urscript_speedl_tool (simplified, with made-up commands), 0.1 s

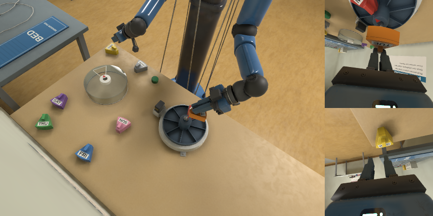R -190 777 897, -55 70 46, -65 0 -76, 30. L 174 683 417, -78 63 -5, 5 -1 -100, 11. Base. Camera 1677, 6 85 52, 100 -7 0

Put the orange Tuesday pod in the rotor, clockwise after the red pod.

right: speedl(in_tool([0.000, 0.000, 0.000, 0.00, 0.00, 0.00]), a=5)
right: rq_move(174)
left: speedl(in_tool([0.000, 0.000, 0.000, 0.00, 0.00, 0.00]), a=5)
left: rq_move(255)
set_base([-0.030, -0.047, 0.25])
